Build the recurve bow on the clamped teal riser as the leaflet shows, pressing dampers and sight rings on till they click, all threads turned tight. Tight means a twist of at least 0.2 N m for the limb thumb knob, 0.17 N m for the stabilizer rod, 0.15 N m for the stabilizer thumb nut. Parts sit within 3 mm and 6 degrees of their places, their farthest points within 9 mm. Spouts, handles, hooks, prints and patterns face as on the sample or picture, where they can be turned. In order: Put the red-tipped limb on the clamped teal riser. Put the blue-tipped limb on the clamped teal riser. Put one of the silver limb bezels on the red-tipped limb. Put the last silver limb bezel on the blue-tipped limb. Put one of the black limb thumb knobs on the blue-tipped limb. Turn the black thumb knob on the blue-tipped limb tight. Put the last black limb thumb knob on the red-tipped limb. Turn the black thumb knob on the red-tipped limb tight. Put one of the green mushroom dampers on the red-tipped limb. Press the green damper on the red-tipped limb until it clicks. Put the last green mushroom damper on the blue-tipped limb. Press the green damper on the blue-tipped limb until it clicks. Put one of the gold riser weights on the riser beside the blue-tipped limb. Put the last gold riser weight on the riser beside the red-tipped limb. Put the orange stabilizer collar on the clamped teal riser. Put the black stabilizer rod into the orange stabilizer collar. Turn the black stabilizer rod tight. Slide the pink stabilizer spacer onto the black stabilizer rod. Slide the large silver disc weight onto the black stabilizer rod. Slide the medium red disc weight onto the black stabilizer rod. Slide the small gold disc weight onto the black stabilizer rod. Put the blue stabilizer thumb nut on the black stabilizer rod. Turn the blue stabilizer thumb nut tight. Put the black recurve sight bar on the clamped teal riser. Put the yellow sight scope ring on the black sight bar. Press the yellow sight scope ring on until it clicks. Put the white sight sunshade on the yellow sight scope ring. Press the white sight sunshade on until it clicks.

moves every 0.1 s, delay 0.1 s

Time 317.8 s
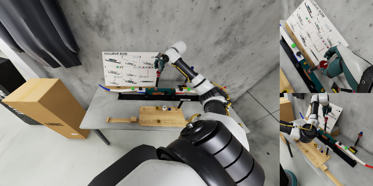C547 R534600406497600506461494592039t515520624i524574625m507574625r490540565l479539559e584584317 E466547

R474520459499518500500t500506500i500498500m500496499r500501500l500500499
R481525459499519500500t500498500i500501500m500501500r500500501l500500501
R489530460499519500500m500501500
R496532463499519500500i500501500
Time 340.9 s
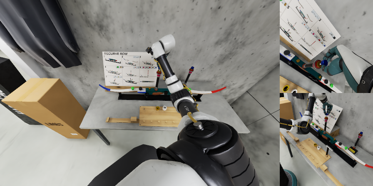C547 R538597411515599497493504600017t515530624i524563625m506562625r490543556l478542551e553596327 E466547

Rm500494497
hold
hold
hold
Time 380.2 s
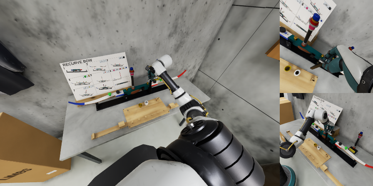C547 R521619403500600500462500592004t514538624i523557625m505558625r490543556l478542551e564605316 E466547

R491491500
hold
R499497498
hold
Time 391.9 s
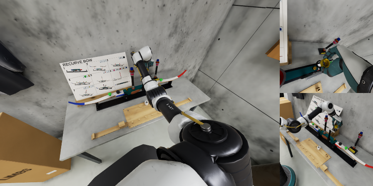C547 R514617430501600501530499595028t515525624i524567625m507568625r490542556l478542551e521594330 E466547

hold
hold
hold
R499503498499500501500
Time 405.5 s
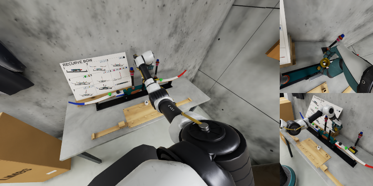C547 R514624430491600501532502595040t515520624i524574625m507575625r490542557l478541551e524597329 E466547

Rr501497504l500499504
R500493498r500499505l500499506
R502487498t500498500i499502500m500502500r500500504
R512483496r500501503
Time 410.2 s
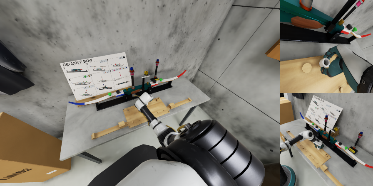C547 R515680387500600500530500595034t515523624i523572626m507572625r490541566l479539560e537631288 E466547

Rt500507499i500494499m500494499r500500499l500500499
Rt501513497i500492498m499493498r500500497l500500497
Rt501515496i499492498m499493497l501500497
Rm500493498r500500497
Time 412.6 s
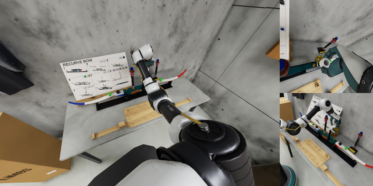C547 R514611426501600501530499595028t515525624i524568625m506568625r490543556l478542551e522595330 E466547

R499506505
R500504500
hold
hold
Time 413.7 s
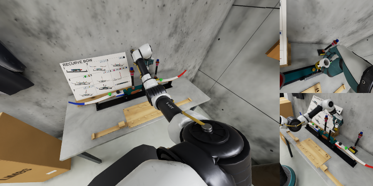C547 R514613431501600502530498595028t515525624i524568625m506568625r490543556l478542551e520592332 E466547

hold
R500502499499500501500
R500507499497500502500
R500509499497500502500
R500508499498500501500
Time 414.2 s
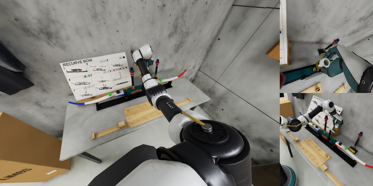C547 R514614431500600500530500595028t515525624i524568625m506568625r490543556l478542551e520591332 E466547

R499506498
R499504498
R499503498
hold
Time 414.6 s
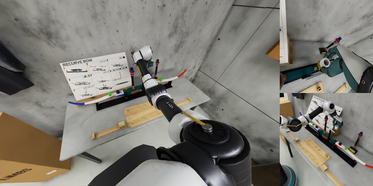C547 R514617431499600498530502595028t515525624i524568625m506568625r490543556l478542551e520591332 E466547

hold
R499499498
R499495497
R500489498
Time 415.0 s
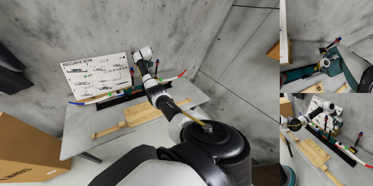C547 R514618431499600498530502595028t515525624i524568625m506568625r490543556l478542551e520591332 E466547

R500487498
hold
R500495498
R500497498
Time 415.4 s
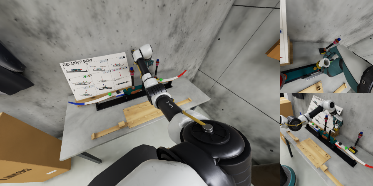C547 R514615431499600498530502595028t515525624i524568625m506568625r490543556l478542551e520590332 E466547

hold
hold
R500501499498500501500
R500504500496500501500
R500505500
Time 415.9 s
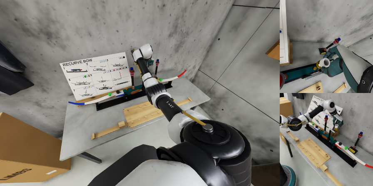C547 R514615431498600496530504595028t515525624i524568625m506568625r490543556l478542551e520588333 E466547

R499505498498500500500
R499505498
R499504498t502515496i498492498
hold
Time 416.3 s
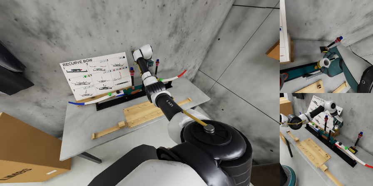C547 R514617431498600493530507595028t514525624i524568625m506568625r490543556l478542551e519588334 E466547

hold
R499502498
R499501499
R498501498
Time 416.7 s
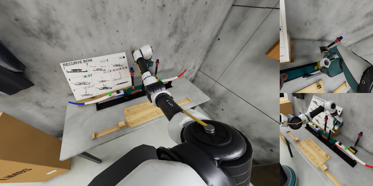C547 R514618432498600493530507595028t515525624i523568625m506568625r490543556l478542551e519588334 E466547

R499498497
R500498496
R501498496
R502498497
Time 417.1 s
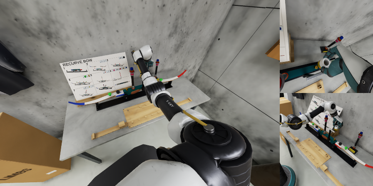C547 R513618431498600493530507595028t515525624i523568625m506568625r490543556l478542551e519588333 E466547

R502498499
R500498500
R499498500
R498498499
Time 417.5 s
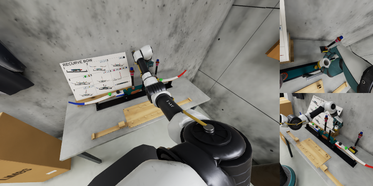C547 R514618431498600493530507595028t515525624i523568625m506568625r490543556l478542551e520588333 E466547

R499499497
hold
hold
hold
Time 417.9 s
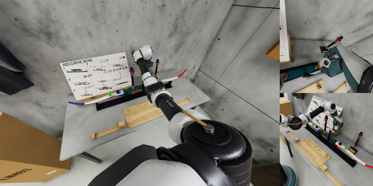C547 R514618431498600493530507595028t515525624i523568625m506568625r490543556l478542551e519588333 E466547

Rt502519495i499489498m500491498
Rt502520494m500491497
Rt500507499i500496499m500497499
R499500498t500499500i500501500m500501500
Rt500497500i500504500m500503500
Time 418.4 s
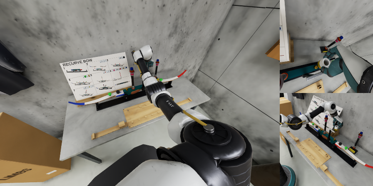C547 R514618431498600493530507595029t515525624i523569625m506568625r490543556l478542551e519588333 E466547

Rt500496500i499504500m500504500
hold
Ri500501500m500502500r500500501l500500501
Rt500499500i501501500m500502500r500500503
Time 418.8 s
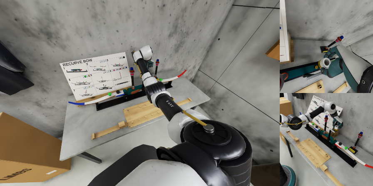C547 R513619431498600493530507595037t515521624i523573625m506573625r490543556l478542551e519588333 E466547

Rt500499500i501501500r500499503l501498505
R500494498r500498506l500499503
R500491498i500501500r500498505l501497504
R500486498r500500504l501498503
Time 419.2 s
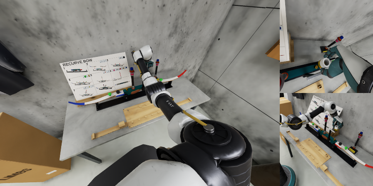C547 R513618431498600493530507595039t515520624i524574625m506574625r490540562l478540556e519588333 E466547

R500484498r500500502l501499503
R500485498r500500502
R500489498
Rr500500501l500501501
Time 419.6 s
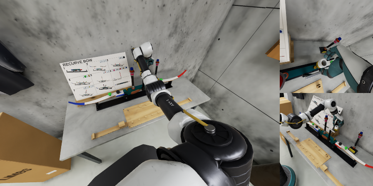C547 R514613431498600493530507595040t515520624i523574625m506574625r490540565l479538558e519586334 E466547

Rr500500501
hold
Rt500511500i500488500m500489500
hold
Rt500511500i500489500m500489500
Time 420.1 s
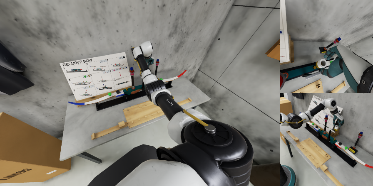C547 R514613431498600493530507595034t515522624i524571626m506572625r490540566l479539559e519586334 E466547

Rt501510497i499495498m500495498r500500499
Rt500502500i500498500m500497500r500499500
Rt501507498i499495499m500496499r500500499
Rt503522491i498487496m500488495r500500497l500500498
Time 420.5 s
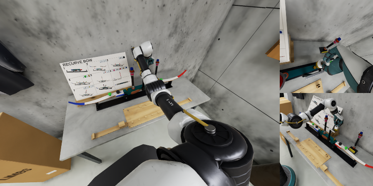C547 R514613431498600493530507595011t515534623i523560625m506561625r490540566l479539559e519586334 E466547

Rt500502500i500498500m500498500r500501500l501500500
R499500498t499490504i501506502m500505503r500500501l500500501
R499505498m500507503r500500502
R500510498
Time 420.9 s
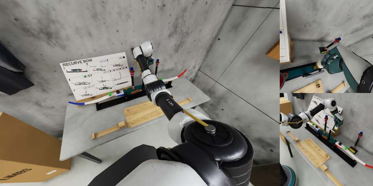C547 R514613431498600493530507595003t515539623i523557625m506557624r490540565l479539559e519586334 E466547

R500513499
R501518498
R500523498i501503501
R500524498m500503502
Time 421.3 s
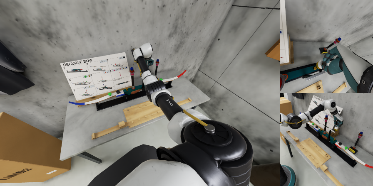C547 R514614433498600496531505595011t515532625i523557624m506559624r490540566l478539560e519587335 E466547

R500524497t500502499i502506502
Ri502507502m501504502
Rt500503499i502508503m501505503
hold
R499523497t500507499i501505502m500502502
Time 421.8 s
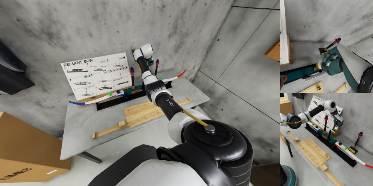C547 R514615434497600497531504595011t515531624i523556623m506558623r490540566l478539560e520587336 E466547

R499518497t501512497i500501501m500499500r500500497l501500498
R499513496t501517495i499499500m500497499
R499506496t501515495r500500497l501500497
R499499496t501513496i499500500m500499500r500500497
R499497496t501509497i500500501m500502501r500500497l501500498
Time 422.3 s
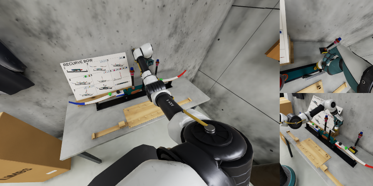C547 R514614432498600494531506595007t515534624i523557624m506555623r490540562l479539557e519587335 E466547

R499495497t501506498i500501500l500500498
Rt500494501i501505501m500506501r499500500l500500499
Rt499484503i501513502m500513502r500500502l500500502
R500496497t499479502i501516501m500516501l500500503
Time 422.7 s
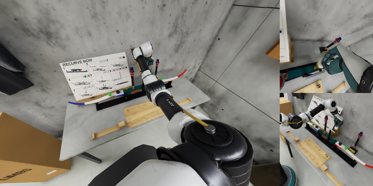C547 R513614431498600493530507595008t516538622i523560625m506560624r490540561l479539555e519586334 E466547

Rm500513500r500500502l500500503
Rm500507500r500500502
Ri500502500r500500502l500500502
Rr500500502
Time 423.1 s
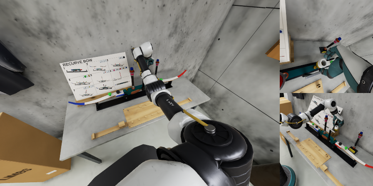C547 R514613431498600493530507595041t515519624i524575625m506576625r490540564l479539559e519586334 E466547

R499499498r500500502
R499503498
R500508498
R500511498
R500511498
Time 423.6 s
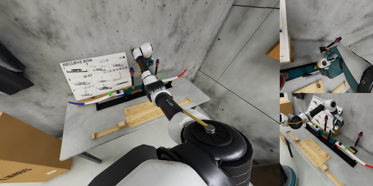C547 R514616431498600493530507595042t515518624i524575625m506576625r490540566l478539560e519588334 E466547

hold
R500501498
hold
Rt500509500i500495500m500490500
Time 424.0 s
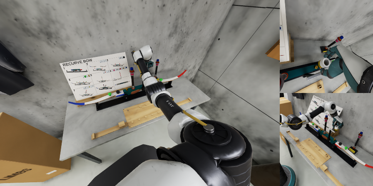C547 R513619431498600493530507595042t515518624i524575625m506576625r490540566l478539560e519588333 E466547

hold
Rt500504500i500495500m500495500
Rt500497500i500495500m500501499
Rt501502500i500499500m500497499
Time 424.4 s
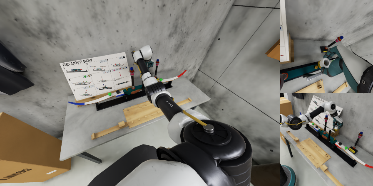C547 R514619431498600493530507595032t515523624i524569625m507570625r490540566l478539560e519588333 E466547

Rt501508499i500498500m500495499r500500498l500500498
Rt501511498i499499499m500494499r500500497l501500497
Rt501509498i499498499r500500497
R499497498t500509498i499496499m499493498r500500497l501501497
R499494498r500500497
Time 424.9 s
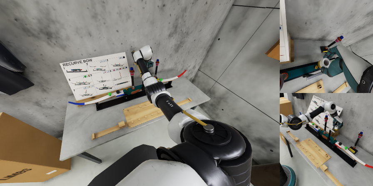C547 R514619431498600493530507595030t515525624i523569625m507569625r490540563l479539557e519588333 E466547

R499493498r500500497l500500498
R500494498r500500497l500500498
hold
Rr500501497l500501498
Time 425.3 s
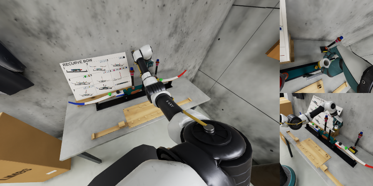C547 R513618431498600493530507595029t515524624i523568625m506568625r491540560l479540554e519588333 E466547

hold
Rt500511498i500496499m500493498l500501498
R500500498t501518496i500493499m500490497r499502499
R500502498t501515496m500492497r499501500
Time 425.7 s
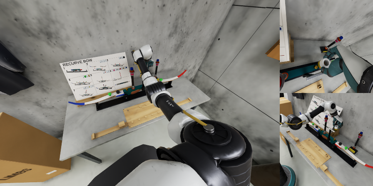C547 R513618431498600493530507595029t515524624i523568625m506568625r491541557l479541552e519588333 E466547

Rt500505499i499498499m500497499r500500501l500500501
Rt500498500i499502500m500501500
Rt500496500i499504500m500503500
Rt500495500i500505500m500505500
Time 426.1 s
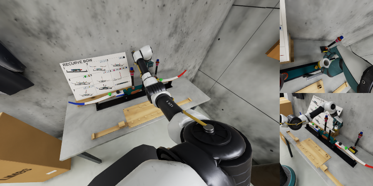C547 R514619431498600493530507595032t515523624i523570625m506569626r490541558l478541552e519589333 E466547

hold
Rt500499500m500503500r500499500l500499501
Rr500498503
R499497498r500498503l501498505
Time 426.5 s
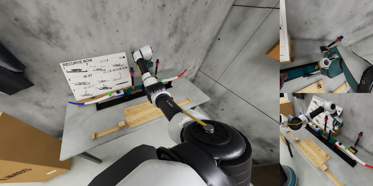C547 R514619431498600493530507595040t515519624i523574625m506574626r490541558l478541553e519589333 E466547

R499493498r500500505
R500487498l500500503
R500477498t500499500i500501500r500500502l500500502
R500469498r500500502l500500502
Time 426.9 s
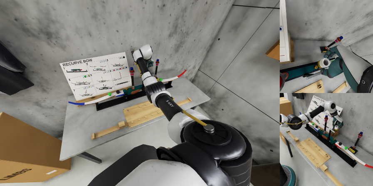C547 R513616431498600493530507595040t515520624i523574625m506574626r490540563l478539557e519587334 E466547

R500463498
R500464498r500500502
R500472498r500501501
R500482498
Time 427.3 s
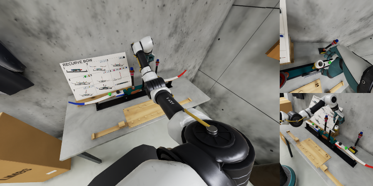C547 R514604431498600493530507595041t515519624i523575625m506574626r491540565l478539559e518582336 E466547

R500490498
hold
hold
hold
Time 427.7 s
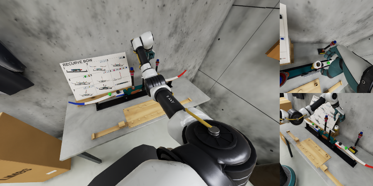C547 R514599431498600493530507595041t515519624i523575625m506574626r491540566l478539559e518579337 E466547

R499498498
hold
hold
hold
